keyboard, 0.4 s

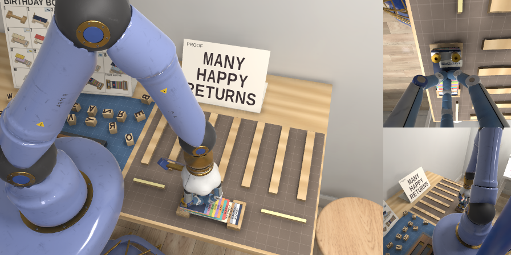R -32 839 442, -1 100 0, 76 1 65, 1, tips 0 -8 146, 8 4 147, -8 4 147. Base. Camera 896, -6 78 62, 100 7 0

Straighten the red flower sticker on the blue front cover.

> f2 x1
